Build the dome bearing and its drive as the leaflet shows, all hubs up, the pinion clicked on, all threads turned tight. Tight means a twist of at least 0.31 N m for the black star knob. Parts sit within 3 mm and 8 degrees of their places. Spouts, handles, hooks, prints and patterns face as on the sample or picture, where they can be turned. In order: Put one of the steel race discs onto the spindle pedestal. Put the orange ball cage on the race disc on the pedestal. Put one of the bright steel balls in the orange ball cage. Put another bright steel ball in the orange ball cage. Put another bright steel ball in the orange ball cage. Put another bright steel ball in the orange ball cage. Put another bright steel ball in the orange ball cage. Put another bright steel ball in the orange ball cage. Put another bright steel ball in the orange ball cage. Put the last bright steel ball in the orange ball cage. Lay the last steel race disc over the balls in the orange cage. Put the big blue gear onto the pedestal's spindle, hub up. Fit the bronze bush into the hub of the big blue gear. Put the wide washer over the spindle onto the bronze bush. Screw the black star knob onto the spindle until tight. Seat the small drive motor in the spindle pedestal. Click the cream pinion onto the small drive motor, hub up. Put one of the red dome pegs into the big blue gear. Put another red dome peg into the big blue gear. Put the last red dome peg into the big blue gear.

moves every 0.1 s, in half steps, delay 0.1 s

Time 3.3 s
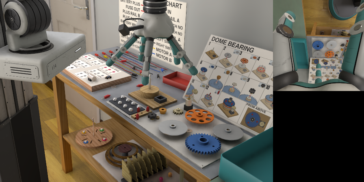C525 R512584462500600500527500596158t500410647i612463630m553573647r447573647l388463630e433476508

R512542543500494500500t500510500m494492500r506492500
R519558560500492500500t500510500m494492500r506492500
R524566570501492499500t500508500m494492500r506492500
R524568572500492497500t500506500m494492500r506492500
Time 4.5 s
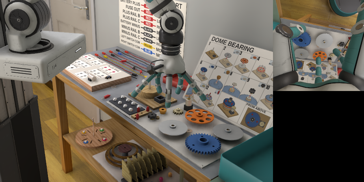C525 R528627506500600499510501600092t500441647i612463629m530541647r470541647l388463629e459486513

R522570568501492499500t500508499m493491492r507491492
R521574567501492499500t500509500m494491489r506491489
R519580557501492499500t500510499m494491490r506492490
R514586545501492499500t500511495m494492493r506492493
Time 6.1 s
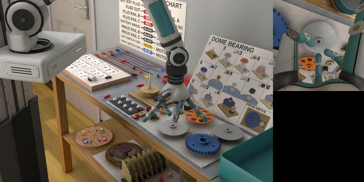C525 R535660527500600500499500600029t500476631i612463630m513518631r487518631l388463630e484509524

Rt500497503m503504502r497504502
hold
R499504499
R496524499
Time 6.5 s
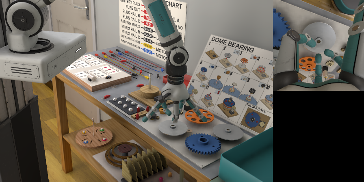C525 R535659527500600500499500600032t500476632i611464631m514519632r486519632l389464631e483509524

R496542499501500499500
R499544499
R499534499t500503500m499499501r501499501
R497518497t500505500m497497501r503497501
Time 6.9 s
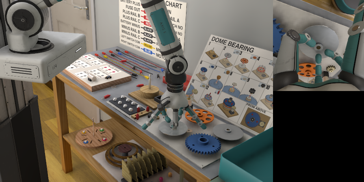C525 R535668527500600500499500600033t500476633i611464631m515520632r485520632l389464631e487514524

R499506499t500505500m497496500r503496500
Rt500505500m497496500r503496500
Rt500504500m497496500r503496500
Rt500502500m497496500r503496500
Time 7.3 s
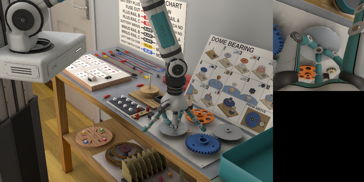C525 R535670527500600500499500600022t500482633i611464631m511516633r489516633l389464631e488516524

Rt500499500m501500500r503496500
R496500499t500505497i501500499m498496497r502497497l499500499
Rt500512492i499500501m494492493r505493493l501500501
Rt500517486i496501504m490487488r508489488l504501504
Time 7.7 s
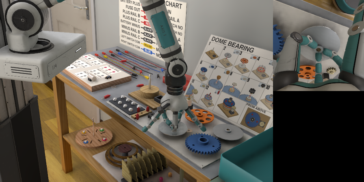C525 R535670527500600500499500600019t500482633i611464631m511515633r490514633l389464631e488516524

Rt500514488i494502505m491489490r507490490l506502505
R499496499i493502506m492488490l507502506
R499486499t500514488i494502505r509490490l506502505
R499476499t500515488i495502504m493487490l505502504
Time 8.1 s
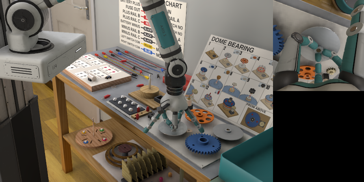C525 R535670527500600500499500600018t500483632i604466637m510515632r489513632l396466637e488516524

R499464499t500516487m492486489r510488489
R497452503t500516486
R494448516
R489450536r510489489
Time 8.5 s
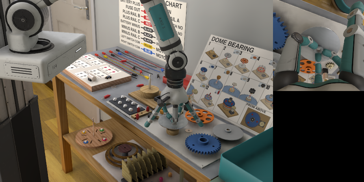C525 R535662527500600500499500600018t500483632i600468640m510515632r489513632l400468640e485511524

R482460565
R476470586
R474474592
R473476594
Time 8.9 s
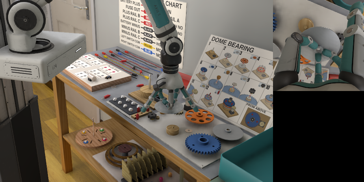C525 R531654543500600500499500600018t500483632i600468640m510515632r489513632l400468640e479505531

R475476593
R475476593
R474476595
R474476595
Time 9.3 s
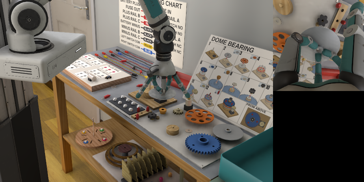C525 R526649564500600500499500600018t500483632i600468640m510515632r489513632l400468640e474502542

R474476595
R475476593
R475476593
R473478594
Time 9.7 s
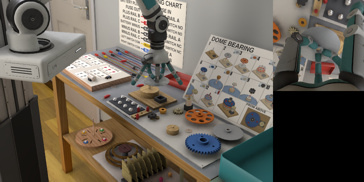C525 R521645585500600500499500600018t500483632i600468640m510515632r489513632l400468640e468501552

R474482592
R478490582
R483506558i499500500m493486489l501500500
R490518532
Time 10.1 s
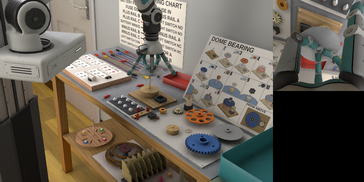C525 R516642605501600500499500600018t500483632i600468640m510515632r489513632l400468640e464503561

R495512512
Ri496501502r511489490l504501502
Ri494502503l506502503
hold
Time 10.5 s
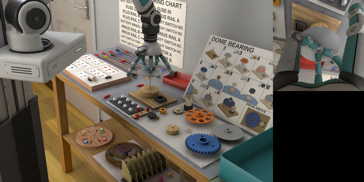C525 R516645608500600500499500600018t500483632i597468641m510515632r490513632l403468641e464505564

R499498499i495502503l505502503
R499502499i495502502l505502502
R499510499
R499522499
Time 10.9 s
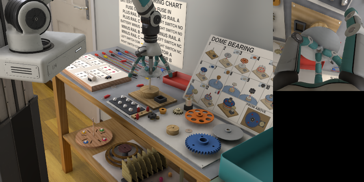C525 R516646608500600500499500600018t500483632i590471645m510515632r490513632l410471645e465505564

R499532499
R497542497
R497548497
R499550499
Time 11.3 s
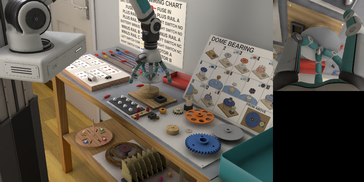C525 R516655608500600500499500600018t500483632i589471645m510515632r490513632l411471645e467510566

R499546499
R499536499
R499526499t500512490m495489492r507492493
R499512499t500504497m498497498r502498498
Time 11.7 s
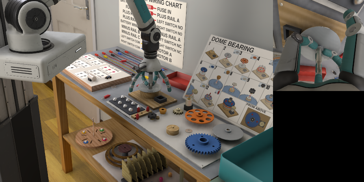C525 R516665608500600500499500600018t500483632i589471645m511515632r491514632l411471645e471517569

R499502499t500499500m500501500r499500500
Rr499500500
Rt500499500m500501500r499501500
Rt500499500
Rt500496500i503499499m502503500r498503500l497499499
Rt500493500i510497495m504505500r496505500l490497495
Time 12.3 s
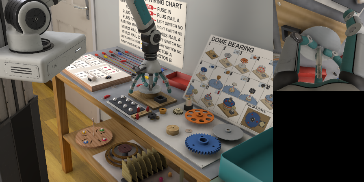C525 R516666608500600500499500600022t500481633i589471645m512516633r489515633l411471645e471519570

Rt500493500i516495491m504506500l484495491
Ri515495490m502503500l485495490
R497496497i513495490l487495490
R497486497i509497493l491497493
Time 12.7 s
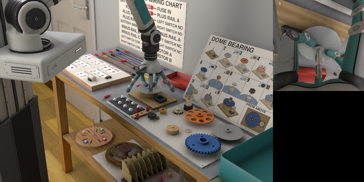C525 R516666608500600500499500600035t500474632i605466636m515521632r486520633l395466636e472519570

R497470500i506498495r499501500l494498495
R497446500t500501500
R499424499
R500408494i502499498l498499498
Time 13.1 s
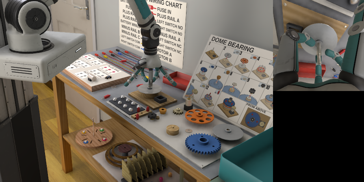C525 R516657608500600500499500600036t500474633i611464631m515521632r485520633l389464631e469514568

R509402487
R526414465
R545436444i501500499
R557472427
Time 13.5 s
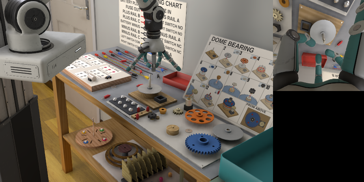C525 R520638602501600500499500600035t500475633i612463629m515521632r485521633l388463630e464502560

R564502420
R565516418i502499498
R566518420
R565520418i502499498
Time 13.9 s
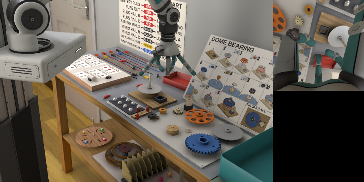C525 R535639585500600500499500600035t500475633i612464630m515521632r485521633l387463629e470503552

R563520417
R563520417
R565520418
R564520420
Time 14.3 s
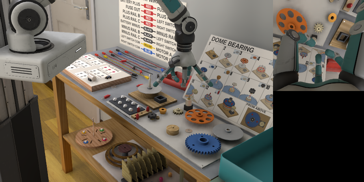C525 R549644567500600500499500600035t500475633i613463629m515521632r485521633l387463629e479509544

R562524421
R556536429
R544548442
R522550469
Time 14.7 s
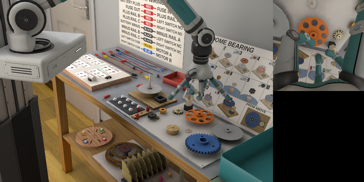C525 R563651551500600500499500600035t500475633i613463629m515521632r485521633l387463629e488518536

R505544491
R499522499
R496504499
hold
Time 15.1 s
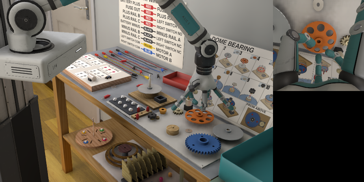C525 R565659548500600500499500600035t500475633i613463629m515521632r485521633l387463629e492526534

hold
R497522500
R497544500
R496548499
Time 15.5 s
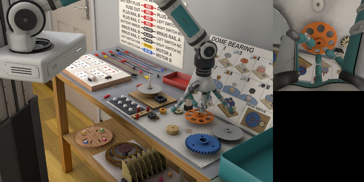C525 R564663548500600500499500600035t500475633i613463629m515521632r485521633l387463629e492527535

R499534499t500502500m499499500r501499500
R497518497t500505500m497496500r503496500
R497506497
Rt500504500m497496500r503496500
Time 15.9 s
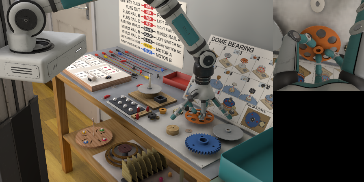C525 R564669548500600500499500600030t500478633i613463629m514519633r487519633l387463629e495533535

Rt500504500m497496500r503496500
Rt500504500m497496500r503496500
Rt500499500m499498500r500500499
Rt500504497i499501501m498497497r503496497l501501501
Rt500510492i496502504m495493493r505492493l504502504
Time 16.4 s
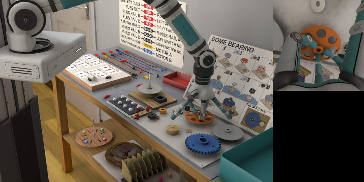C525 R564669548500600500499500600023t500480633i613463629m511516633r489516633l387463629e495533535

Rt500513490i493502506m493491491r507489491l507502506
Rm494491493r507490492l507502506
Ri494502505l507502505
R499488499i494502505l506502504
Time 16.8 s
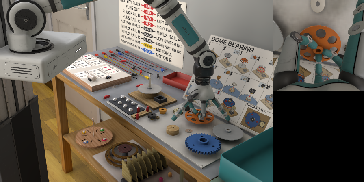C525 R564669548500600500499500600021t500482632i607465634m511515632r489515632l394465635e495533535

R499476499i494502505m493491493l505502503
R497464500l506502504
R494456500l507502504
R488446511500502500500
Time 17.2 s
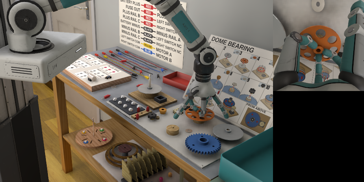C525 R564665548500600500499500600021t500482632i601467639m511515632r490515632l401468640e493530535

R477442525500504500500l504501502
R457448548500506500500l504501502
R440458567499506501500
R433468577499506501500r506489492l503501502
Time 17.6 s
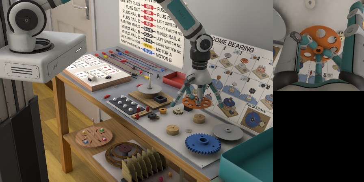C525 R560654554501600500502500600021t500482632i600467640m511515632r489515632l407470643e488519537

R431476580500506500500
R429478579501506501500
R429478579501506501500
R431478580500506500500m494491493l499500499
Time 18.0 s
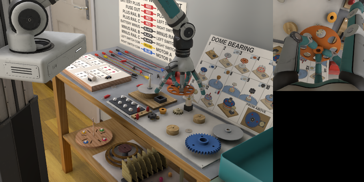C525 R545648572500600499506500600021t500482632i600467640m510515632r489515632l410470645e480511546

R431478580500506500500
R431478580501506501500
R431478578501506501500l501501500
R433480577501506501500
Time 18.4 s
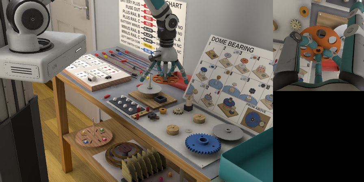C525 R530644590500600499511501599021t500482632i600467640m510515632r489515632l409470645e471506555

R435488573501506501500
R452504554500506500500
R472518531
R488516511
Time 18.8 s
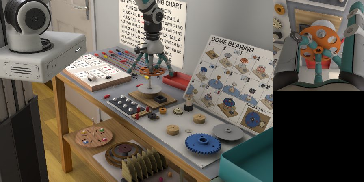C525 R517643606500600499516501599021t500482632i600467640m510515632r489515632l411471645e464504563

R496504502
R497498497503500500500
hold
hold
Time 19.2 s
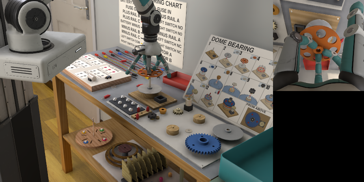C525 R516645608500600500516500599021t500482632i600467640m510515632r489515632l411471645e464505564

R500502500
R500508500
R497518500
R497528500
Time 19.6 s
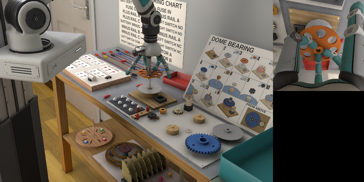C525 R516646608500600500516500599021t500482632i600467640m510515632r489515632l411471645e465506564

R499536499
R497542497
R497544497
R499542499
